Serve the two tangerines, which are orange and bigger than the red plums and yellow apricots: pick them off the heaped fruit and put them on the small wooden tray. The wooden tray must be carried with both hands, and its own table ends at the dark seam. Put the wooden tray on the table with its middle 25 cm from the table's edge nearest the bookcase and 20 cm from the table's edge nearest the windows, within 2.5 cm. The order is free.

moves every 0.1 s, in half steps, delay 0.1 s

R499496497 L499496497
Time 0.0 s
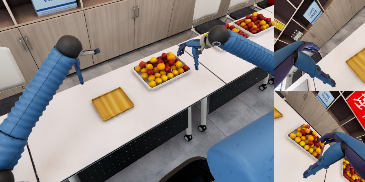C550 R576671448500600500445500584116t515473639i523611642m506611642r489611637e702664410 L435658407500600500555500416116t515527639i523389642m506389642r490388637e398658287

hold
Rr500488501
Rr499450491
Ri501500500r500428464
Rr502439437
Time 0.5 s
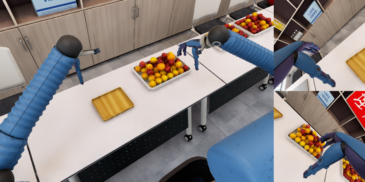C550 R576671448500600500445500584116t515473639i523611642m506611642r489576634e702664410 L435658407500600500555500416116t515527639i523389642m506389642r490388637e398658287

Rr502471445
hold
hold
Rr500500498
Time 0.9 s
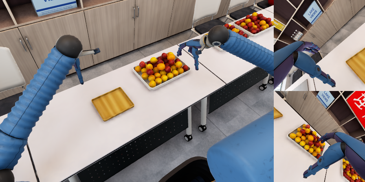C550 R576671448500600500445500584116t515473639i524611642m506611642r491531572e702664410 L435658407500600500555500416116t515527639i523389642m506389642r490388637e398658287

hold
Lr500512501
Lr499551491
Li501500500r500572464
Lr502561437
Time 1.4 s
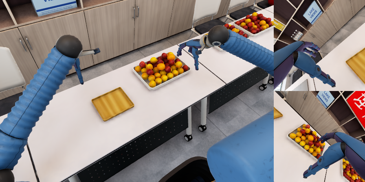C550 R576671448500600500445500584116t515473639i524611642m506611642r491531571e702664410 L435658407500600500555500416116t515527639i523389642m506389642r489424634e398658287

Lr502528445
hold
hold
Lr500500498
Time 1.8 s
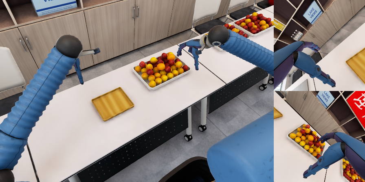C550 R576671448500600500445500584116t515473639i524611642m506611642r491531571e702664410 L435658407500600500555500416116t515527639i524389642m506389642r491469572e398658287

hold
R498498499499496497500
R497502505497492496500
R494504511497488494500
R492508514496482491500
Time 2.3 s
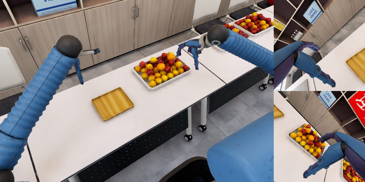C550 R575672449502600499442502582116t515473639i524611642m506611642r491531571e702664411 L435658407500600500555500416116t515527639i524389642m506389642r491469571e398658287

R491510518494476490500
R490514522492470489500
R488516527490466488500
R484518530490462488500e463512523
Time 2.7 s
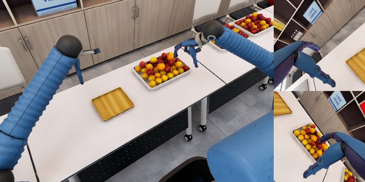C550 R574675454510599495429511569116t515473639i524611642m506611642r491531571e698666414 L435658407500600500555500416116t515527639i524389642m506389642r491469571e398658287

R480518533490456488500e459510526
R478518533491452491500e454508527
R474520536491450495500e452516526
R473520538492448498500e450516525
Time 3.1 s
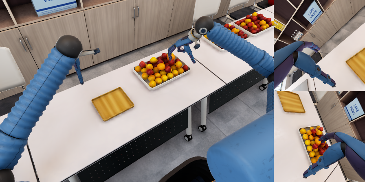C550 R571680461520598492412521542116t515473639i524611642m506611642r491531571e690668419 L435658407500600500555500416116t515527639i524389642m506389642r491469571e398658287

R470520539493446501500e448514525
R469520538494446503500e446512525
R467520537494448508500e447512524
R465518536494450511500e447512522
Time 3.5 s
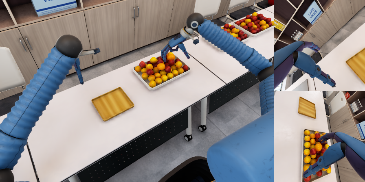C550 R564685470521598495402521504116t515473639i524611642m506611642r491531571e680670423 L435658407500600500555500416116t515527639i524389642m506389642r491469571e398658287

R462516532496452512500e447508522
R463514530498454512500e448508520
R465514527499458515500e452508517
R467510523500464516500e456506515
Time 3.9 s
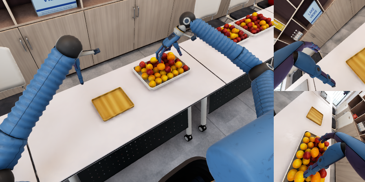C550 R556690477514599498406512470116t515473639i524611642m506611642r491531571e670672428 L435658407500600500555500416116t515527639i524389642m506389642r491469571e398658287

R471508521501470514500e462504511
R475508516500474513500e465504511 L500498496
R479504514501480512500e470504509
R482502508502486510500e476506507
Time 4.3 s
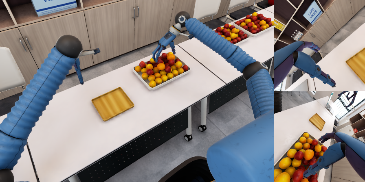C550 R550692482503600499413503450116t515473639i524611642m506611642r491531571e663672430 L435658407500600500555500416116t515527639i524389642m506389642r491469571e398658286

R488500505502490505500e481504506
hold
hold
hold
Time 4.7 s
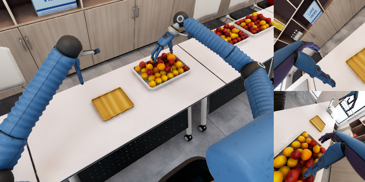C550 R548693483500600500416500445116t515473639i524611642m506611642r491531571e661672431 L435658407500600500555500416116t515527639i524389642m506389642r491469571e398658287

hold
hold
R498492495
hold
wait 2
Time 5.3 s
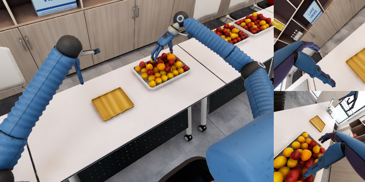C550 R548692483500600500416500445116t515473639i524611642m506611642r491531571e661672431 L435658407500600500555500416116t515527639i524389642m506389642r491469571e398658287

R499500497t500502501i500498500m500498500
R500504496t500505502i500494500m500494500
R500508496t500508502i500491500m500491500
R502512496t500510502i500490500m500489500
R503520495t500510502i500490500m500489500
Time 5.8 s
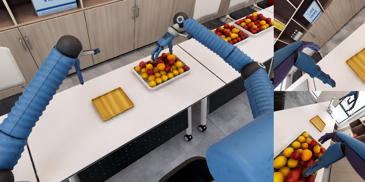C550 R548694483500600500416500445112t515478641i524605642m506605642r491531571e661673431 L435658407500600500555500416116t515527639i524389642m506389642r491469571e398658287

R503524495t500508502i500490500m500489500
R501528494t500509501i499500500m501500500
R501532494t500510503i499497500m500497500r500501498
R501536494t500494498i500498500r501500500
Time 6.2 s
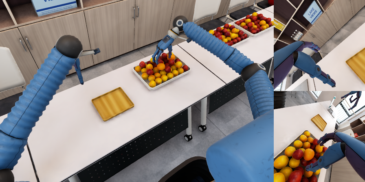C550 R548699482500600500416500445089t515490643i524594642m506593642r491531571e662675430 L435658407500600500555500416116t515527639i524389642m506389642r491469571e398658287

R502534496t500495498i501496500m500495500
R499530497t500497499i501496500m500496500r500500501
R500526496t500509499
R500522496t500516503i499494500m500494499r500500498
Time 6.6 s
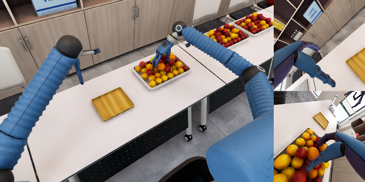C550 R549707482500600500416500445088t515487642i524591642m506590642r492531571e664678429 L435658407500600500555500416116t515527639i524389642m506389642r491469571e398658287

R499516497t500502498i500499500m500499500r500500499e496504500
R499516497t500500499r500500501
R499512497t500504501i500496500m500497500r500500499
R499510497t500500499i500501500m500501500r500500501
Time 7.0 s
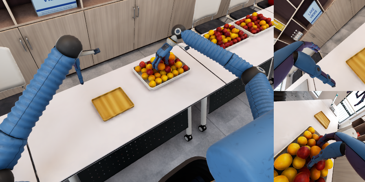C550 R549712482500600500416500445078t515494642i524588642m506587642r491531570e664679428 L435658407500600500555500416116t515527639i524389642m506389642r491469571e398658287

R499506497t500499499
Ri500503500
hold
hold
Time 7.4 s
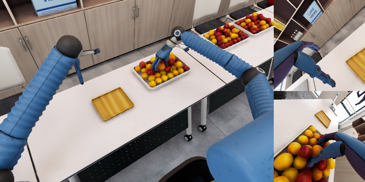C550 R549714481500600500416500445078t515495642i524588642m506588642r491531571e664680428 L435658407500600500555500416116t515527639i524389642m506389642r491469571e398658287

Rt500503501i500497500m500496500
Rt500507501i500493500m500493500
Rt500510502i500490500m500490500
Rt500511502i500489500m500490500
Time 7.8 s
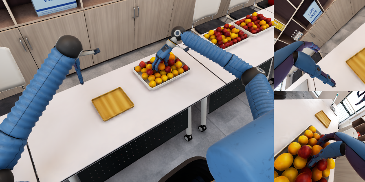C550 R549714481500600500416500445068t515499643i524583642m506583642r491531571e664680428 L435658407500600500555500416116t515527639i524389642m506389642r491469571e398658287

Rt500498500i500489500
Rt499500500i500498500m500499500
Rt500509501i499498499m500497498r500500498
Rt501521503i499497499m500495498r500500496
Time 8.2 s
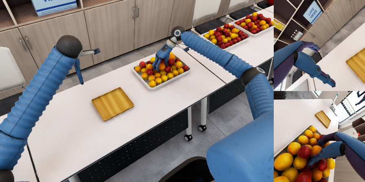C550 R549714481500600500416500445061t515500643i524576643m506578643r491531571e664680428 L435658407500600500555500416116t515527639i524389642m506389642r491469571e398658287

Rt501525503i499492498m500490497
Rt501520502i499490498r500500496
Rt500519501i499487497m500486497r500501496
Rt500517501i499486497
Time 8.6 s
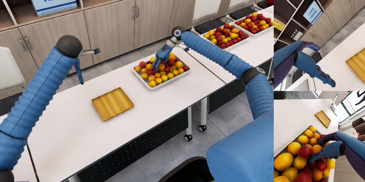C550 R549714482500600500416500445053t516510645i523577642m506579642r491532566e664680428 L435658407500600500555500416116t515527639i524389642m506389642r491469571e398658287

R499490497r500501497
R499478497i499488497r500501497
R499458497
R496438495r500501497
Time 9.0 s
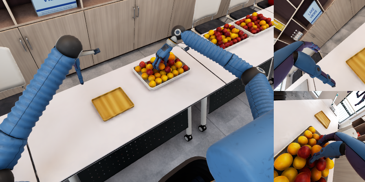C550 R549712481500600500416500445051t515510645i524576642m506578642r491533561e664680428 L435658407500600500555500416116t515527639i524389642m506389642r491469571e398658287

R481426485
R458424468i499488498r500501498e464478517
R435440452r500502498e455484517
R418466440e447498515
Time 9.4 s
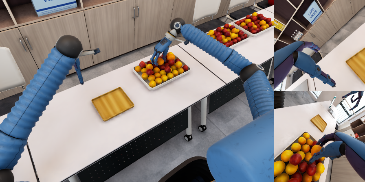C550 R543698478500600500416500445051t515510645i524576642m506578642r491534559e661676430 L435658407500600500555500416116t515527639i524389642m506389642r491469571e398658286

R411488434e441510514
R411498434e439512513
R409498433e437512512
R409498433e431512511
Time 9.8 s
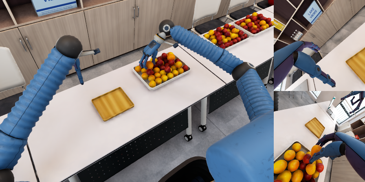C550 R525696465501600500416500445051t515510645i524575642m506578642r491536557e651676433 L435658407500600500555500416116t515527639i524389642m506389642r491469571e398658287

R409498433e430512508
R409498433e428510507
R409498433e425508505
R410500431e421510503
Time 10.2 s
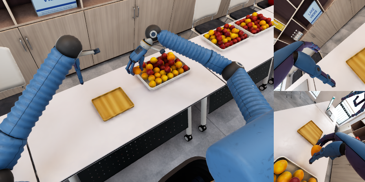C550 R506697451501600500416501445051t515510645i524575642m506578642r491536557e637677435 L435658407500600500555500416116t515527639i524389642m506389642r491469571e398658287

R409496433e419508502
R409498433e419508500
R411502434e418508497
R411502434e417506494
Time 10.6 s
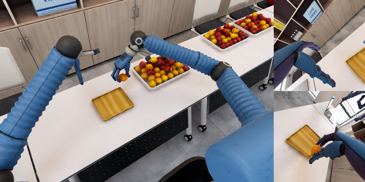C550 R486698438501600500416501445051t515510645i524575642m506578642r491536557e621678435 L435658407500600500555500416116t515527639i524389642m506389642r491469571e398658287

R418518438e422514490
R429544446e435528486
R452566463e458540485
R476578481e482544486
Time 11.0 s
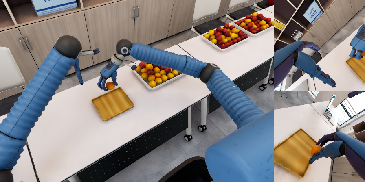C550 R470704426501600500416501445051t515510645i524576642m506578642r491536557e606680434 L435658407500600500555500416116t515527639i524389642m506389642r491469571e398658287

R495570493
R501548498 L504494500
R503526499
R501508498t500516501
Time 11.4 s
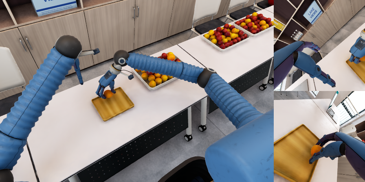C550 R468718424501600500416500445051t515510645i524575642m506578642r491536557e605687431 L435658407500600500555500416116t515527639i524389642m506389642r491469571e398658287

hold
hold
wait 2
R504496500 L503496499
R505496503
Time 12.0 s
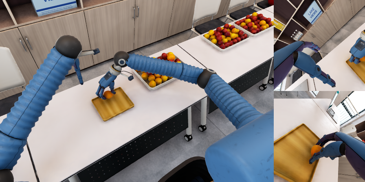C550 R468719424500600500416500445051t515510645i524575642m506578642r491536557e605688431 L435658407500600500555500416116t515527639i524389642m506389642r491469571e398658287

hold
hold
hold
R503500499
R503504499
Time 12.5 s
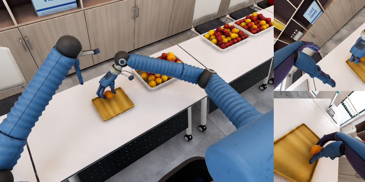C550 R468719425500600500416500445051t515510645i524575642m506578642r491536557e605688431 L435658407500600500555500416116t515527639i524389642m506389642r491469571e398658287

R503508499
R503508499
R503508499
R503508499
